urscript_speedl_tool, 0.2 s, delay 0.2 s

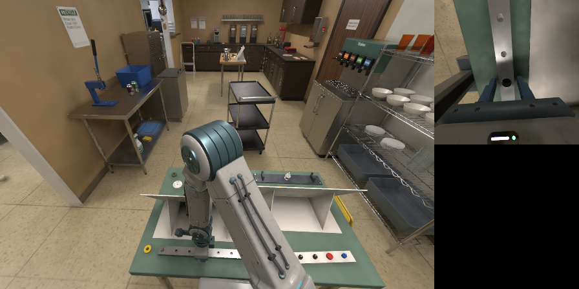R -55 775 281, 0 100 0, 4 0 100, 46. Base. Camera 795, 0 61 80, 100 0 0

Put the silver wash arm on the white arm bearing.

speedl(in_tool([0.002, 0.000, 0.003, 0.00, 0.00, 0.00]), a=5)
rq_move(149)
set_base([0.000, 0.000, 0.00])
